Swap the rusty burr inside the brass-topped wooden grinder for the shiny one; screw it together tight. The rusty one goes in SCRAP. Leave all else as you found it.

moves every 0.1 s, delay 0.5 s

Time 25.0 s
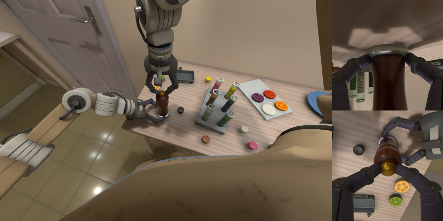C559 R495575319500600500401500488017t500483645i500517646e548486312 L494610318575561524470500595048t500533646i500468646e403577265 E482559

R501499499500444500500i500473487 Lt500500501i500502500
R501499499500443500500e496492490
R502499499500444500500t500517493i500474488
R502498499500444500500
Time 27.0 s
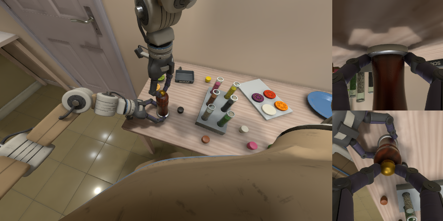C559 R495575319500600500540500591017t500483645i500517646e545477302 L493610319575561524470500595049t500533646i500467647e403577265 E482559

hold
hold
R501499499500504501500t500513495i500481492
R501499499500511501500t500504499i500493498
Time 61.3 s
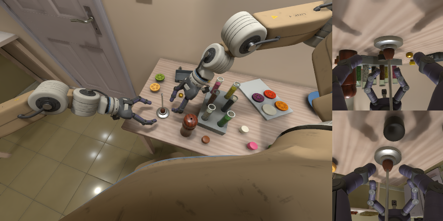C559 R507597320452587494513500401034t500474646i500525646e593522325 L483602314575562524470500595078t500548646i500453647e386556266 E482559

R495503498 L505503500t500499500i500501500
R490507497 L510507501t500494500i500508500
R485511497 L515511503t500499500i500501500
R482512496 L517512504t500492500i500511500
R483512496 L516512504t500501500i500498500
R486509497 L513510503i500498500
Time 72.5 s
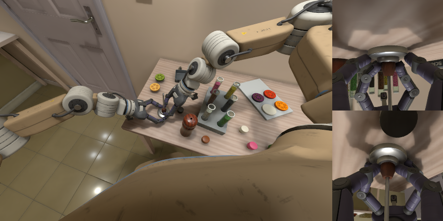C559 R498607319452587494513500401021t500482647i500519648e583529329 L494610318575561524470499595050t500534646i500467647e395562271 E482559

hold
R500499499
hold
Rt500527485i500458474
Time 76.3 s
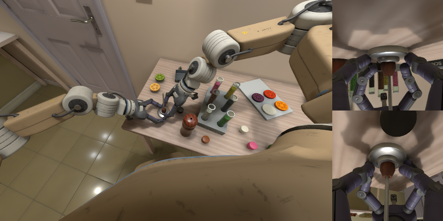C559 R498606319452587493513500401047t500467646i500530646e583528329 L494610318575561524470499595050t500534646i500467647e395562271 E482559

R499493500500491500500i500499500
R499495499500492500500
R499496499500495500500
hold
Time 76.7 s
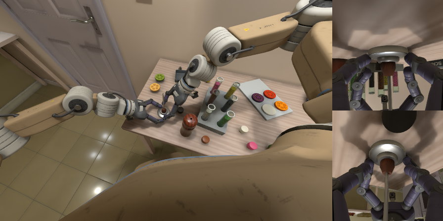C559 R498604319452587491518500402051t500466646i500534646e583526329 L494610318575561524470499595050t500534646i500467647e395562271 E482559

hold
hold
Rt500498501i500502501
Rt500488503i500512503
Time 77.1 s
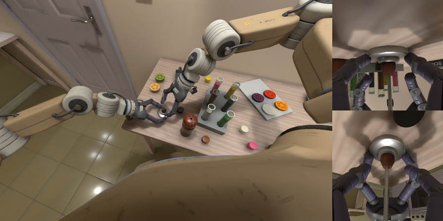C559 R497602319453587485529500404050t500466646i500533646e582525329 L494610318575561524470499595050t500534646i500467647e395562270 E482559

Rt500476503i500526503
Rt500466500i500535500
Ri500529497
Rt500484497
Rt500492497
hold
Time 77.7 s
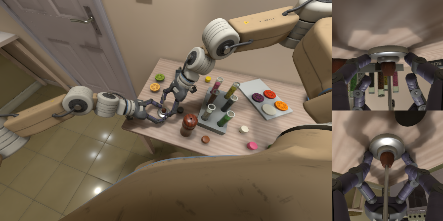C559 R497602319453587485530500405065t500459648i500540649e582524329 L494610318575561524470499595050t500534646i500467647e395562270 E482559

Rt500499500
Rt500513501i500488500
Rt500513500
Rt500510499i500489499
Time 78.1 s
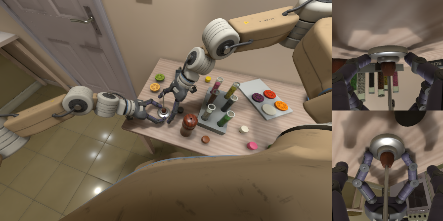C559 R497602319453587485530500405126t500428647i500572647e582524329 L494610318575561524470499595050t500534646i500467647e395562270 E482559

Rt500507499i500490499
Rt500506500i500489500
Rt500506500i500488500
Rt500506500i500487498
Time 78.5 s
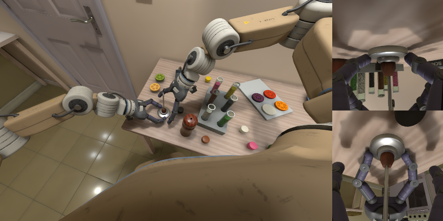C559 R497602319453587485530500405117t500433647i500567647e582524329 L494610318575561524470499595050t500534646i500467647e395562270 E482559

Rt500507500i500488494
Rt500508500i500487488
Rt500508499i500488486
Rt500508496i500489490
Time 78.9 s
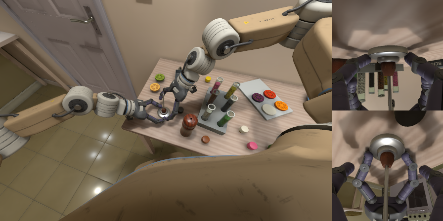C559 R497602319453587485530500405094t500443646i500553646e582524329 L494610318575561524470499595050t500534646i500467647e395562270 E482559

Rt500508492i500491495
Rt500509490i500497499
Rt500512488i500497500
Rt500510492
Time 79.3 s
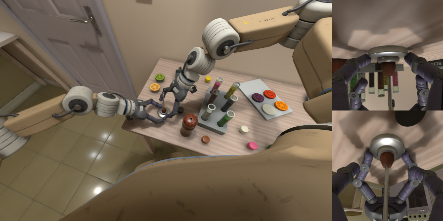C559 R497602319453587485530500405068t500452646i500536638e582524329 L494610318575561524470499595050t500534646i500467647e395562270 E482559

Rt500508495
Rt500502501
Rt500499503i500490496
Rt500495502i500499500
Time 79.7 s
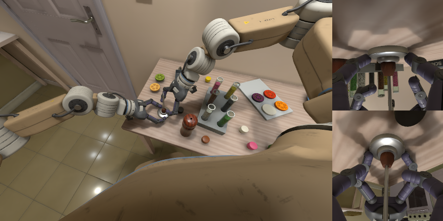C559 R497602319453587485530500405047t500463637i500527631e582524329 L494610318575561524470499595050t500534646i500467647e395562270 E482559

Rt500503498i500502501
Ri500505502
hold
Ri500501500
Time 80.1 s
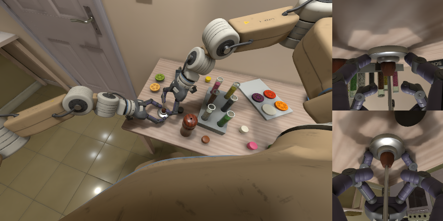C559 R497602319453587485530500405037t500472632i500525631e582524329 L494610318575561524470499595050t500534646i500467647e395562270 E482559

hold
hold
R499503499
R498508499501499500500
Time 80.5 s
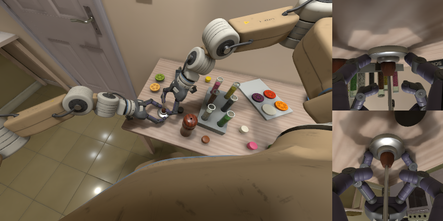C559 R497602319453587485530500405035t500473631i500525631e582524329 L494610318575561524470499595050t500534646i500467647e395562270 E482559

R498510499
R497510499
R497509499
R498508498
R499505499
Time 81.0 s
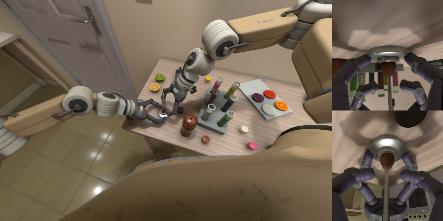C559 R497604319453587485530500405034t500474630i500525631e582526329 L494610318575561524470499595050t500534646i500467647e395562270 E482559

hold
hold
hold
hold
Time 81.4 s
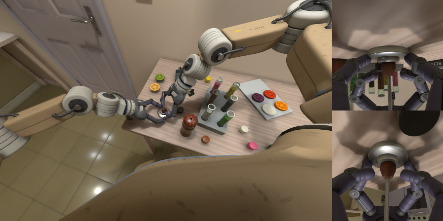C559 R496608319454587485531500405034t500474630i500525631e581528329 L494610318575561524470499595050t500534646i500467647e395562270 E482559

Rt500505500i500495500
hold
Ri500495500
Rt500502500i500495500
Rt500502500i500495500
Rt500503500i500495500
Rt500503500i500500499
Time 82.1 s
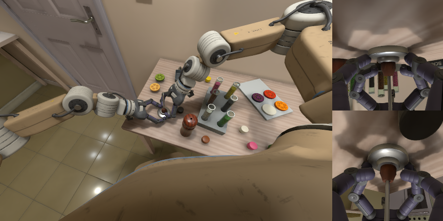C559 R496609319453587485531500405030t500477630i500523631e580529329 L494610318575561524470499595050t500534646i500467647e395562270 E482559

Rt500504499
Rt500499499i500499499
Rt500506496i500486494
Rt500513492i500476486
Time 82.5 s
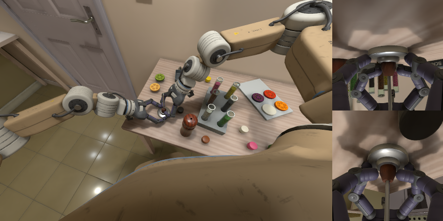C559 R496609319453587485531500405021t500480630i500518631e580529329 L494610318575561524470499595050t500534646i500467647e395562270 E482559

Rt500519488i500470478
Rt500519487
Rt500520486i500470478
hold
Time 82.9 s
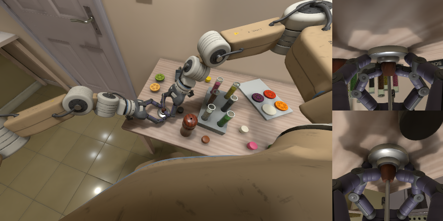C559 R496609319453587485531500405019t500482630i500518630e580529329 L494610318575561524470499595050t500534646i500467647e395562270 E482559

hold
R500497499
R500496499
R500494499
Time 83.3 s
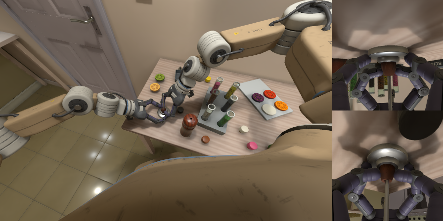C559 R496609319453587485531500405017t500483630i500516630e580529330 L494610318575561524470499595050t500534646i500467647e395562271 E482559

R500492499
R500491500
R499492500
R499493500
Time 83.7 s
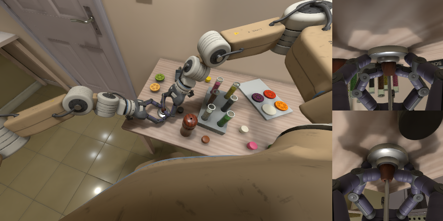C559 R496608319454587485531500405017t500482631i500516630e580529329 L494610318575561524470499595050t500534646i500467647e395562271 E482559

R500495499
hold
R500498499500500499500t500520484i500471478 Li500501500
hold
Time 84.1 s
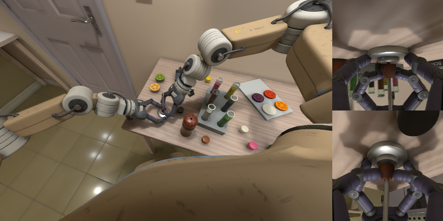C559 R496607319454587485531500405016t500483631i500515631e581528329 L494610318575561524470499595050t500534646i500467647e395562270 E482559

hold
Rt500516489i500477485
R500499499t500506497i500491496
Rt500499500i500501500
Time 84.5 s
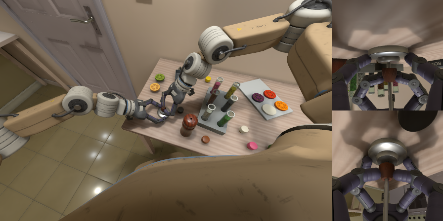C559 R496606319453587485531500405016t500483631i500515631e580527329 L494610318575561524470499595050t500534646i500467646e395562270 E482559

Rt500496500i500503500
Rt500494500i500505500
Rt500487501i500514500
Rt500491500i500511500
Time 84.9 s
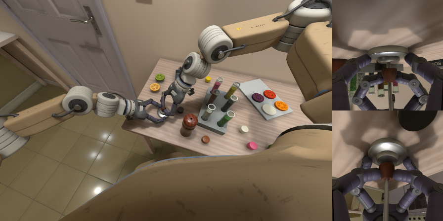C559 R496606319454588485531500405016t500483631i500515631e580527329 L494610318575561524470499595050t500534646i500467646e395562270 E482559

hold
R501496499t500500499
R502493500t500501499
R503492500
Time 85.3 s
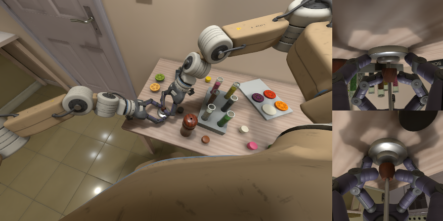C559 R496606319454588485531500405028t500476631i500521631e580527329 L494610318575561524470499595050t500534646i500467646e395562270 E482559

R503493500 Lt500498500
hold
hold
R500499499
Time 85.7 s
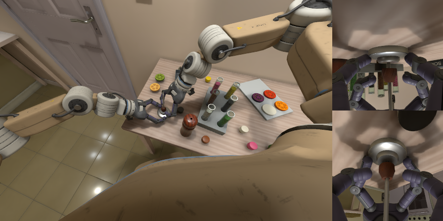C559 R496605319454588485531500405041t500471631i500528631e581526329 L494610318575561524470499595050t500534646i500467646e395562270 E482559

hold
hold
hold
Rt500498502i500502502
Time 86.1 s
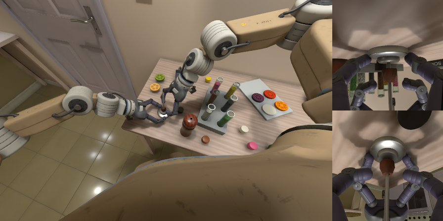C559 R497603320454588485531500405040t500471630i500528631e582525329 L494610318575561524470499595050t500534646i500467646e395562270 E482559

Rt500490509i500511510
Rt500476516i500528516
Rt500461513i500534513
Rt500470507i500529506
Rt500481500i500520500
Rt500491499
Rt500495499
hold
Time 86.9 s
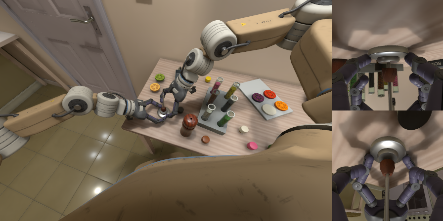C559 R497603320454588485531500405077t500454644i500548644e582525329 L494610318575561524470499595050t500534646i500467646e395562270 E482559

Rt500512500i500487500
hold
Rt500511500i500489500
Rt500507499i500489499
Rt500506500i500488500
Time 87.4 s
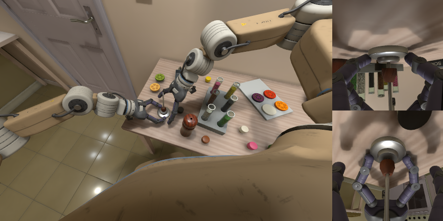C559 R497603320454588485531500405126t500425646i500574646e582525329 L494610318575561524470499595050t500534646i500467646e395562270 E482559

Rt500505500i500488500
Rt500506500i500487500
Rt500507500i500488500
Rt500508500i500488500
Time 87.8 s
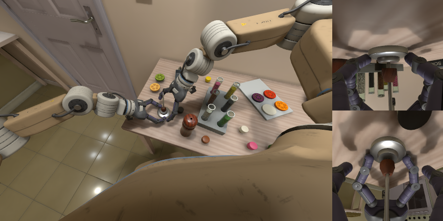C559 R497603320454588485531500405103t500440646i500559647e582525329 L494610318575561524470499595050t500534646i500467646e395562270 E482559

Rt500508500i500488500
Rt500508500i500488500
Rt500508500i500488500
Rt500508500i500490500
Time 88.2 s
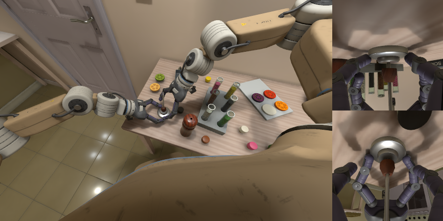C559 R497603320454588485531500405079t500448646i500543646e582525329 L494610318575561524470499595050t500534646i500467646e395562270 E482559

Rt500511500i500495500
Rt500512500i500496500
Rt500512500
Rt500504499i500493499
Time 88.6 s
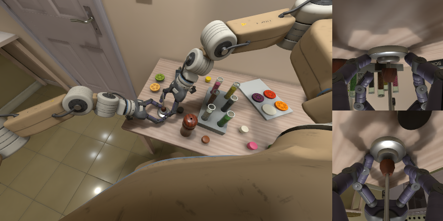C559 R497603320454588485531500405055t500458646i500529647e582525329 L494610318575561524470499595050t500534646i500467646e395562270 E482559

Rt500513496i500479493
Rt500505499i500495499
Rt500512497i500489496
Rt500497502i500510503
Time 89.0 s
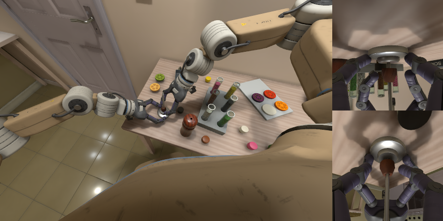C559 R497603320454588485531500405035t500471646i500523647e582525329 L494610318575561524470499595050t500534646i500467646e395562270 E482559

Ri500511503 L499503498499500500500
Rt500495502i500512502
Rt500498501i500504501
Ri500499500
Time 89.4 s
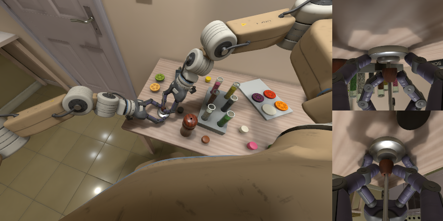C559 R497603319454588485531500405018t500480644i500515645e582525329 L494610318575561524470499595050t500534646i500467646e395562270 E482559

R500500499 Lt500499500
R500503499500500501500i500498499
R499504499
R500502499
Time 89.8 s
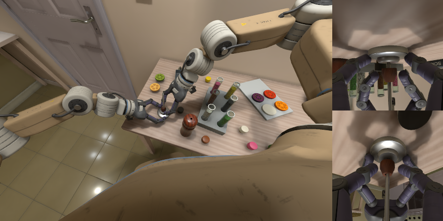C559 R497603320454588485531500405032t500476646i500525647e582525329 L494610318575561524470500595050t500534646i500467646e395562270 E482559

hold
hold
hold
R499499499t500506499i500496500
R499500499
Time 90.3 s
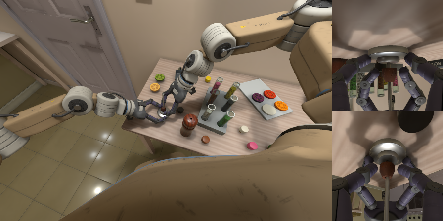C559 R497605320453587485531500405029t500476646i500522646e582527329 L494610318575561524470500595050t500534646i500467646e395562270 E482559

Rt500506499i500496500
Rt500505500i500496500
Rt500499500i500496500
Rt500505498i500491497
Rt500518492i500473487
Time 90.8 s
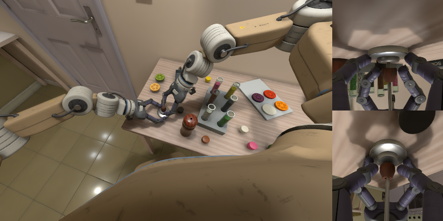C559 R497605320453587485531500405023t500481646i500520646e582527329 L494610318575561524470500595050t500534646i500467646e395562270 E482559

R499498499t500530484i500459474
R499494499t500532481i500456470
R500489499t500532481i500456470
R500479498
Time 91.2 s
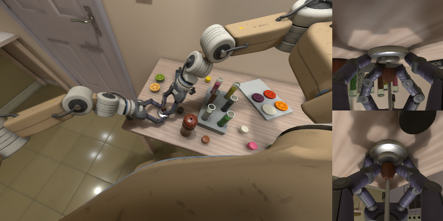C559 R497605320453587485531500405019t500482646i500518647e582527329 L494610318575561524470500595050t500534646i500467646e395562270 E482559

R500470498 Lt500498500i500502500
R499464499e501475496 Li500503500
R500456500e503474495
R501454500e504476494
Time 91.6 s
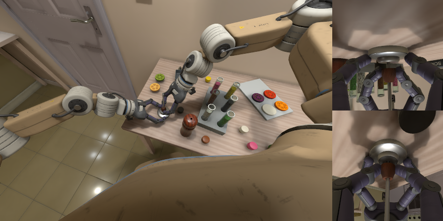C559 R497604320454587485531500405015t500485645i500516646e582526329 L494610318575561524470500595050t500534646i500467646e395562270 E482559

R500455499e501476493
R500457499e501478493 Lt500499500i500502500
R501459501e501478492
R504464507
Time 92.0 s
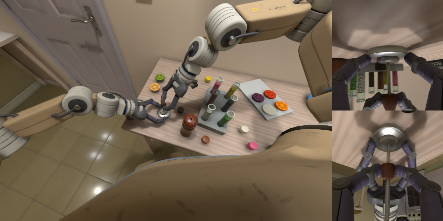C559 R497591319454587485531500405015t500485645i500516646e583518327 L494610318576561524470500595050t500533646i500467646e395562270 E482559

R509472516500501500500
R513489524499506499500
R515505529499512498500
R515511527499516498500
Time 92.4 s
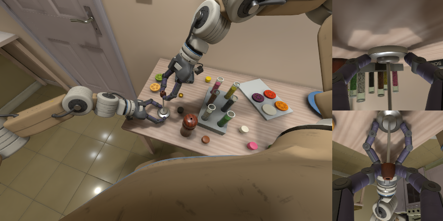C559 R497575320453587485530500405015t500485645i500516646e584510325 L494610318576561524470500595050t500533646i500467646e395562270 E482559

R513513523500518499500
R511513520500519499500
R510513520500519498500
R510513521500519498500
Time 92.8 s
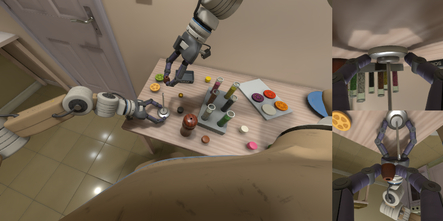C559 R502568330453587489522499402015t500485645i500516646e588506323 L494610318575561524470500595050t500534646i500467646e395562270 E482559

R510513521500519498500
R511513521500520498500
R511513520500520499500e498506502
R510512520500519499500e498505502
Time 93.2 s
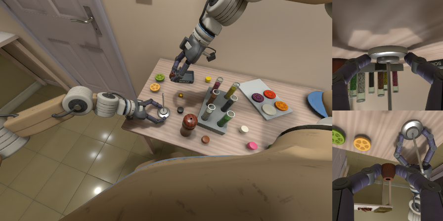C559 R507574340453588501495498400015t500485645i500516646e592509322 L493610318575561524470500595050t500534646i500467646e395562270 E482559

R510511521500519499500e495505503
R510512520499519498500e493505504
R510512520500519498500e491506505
R509512520500518498500e491506505
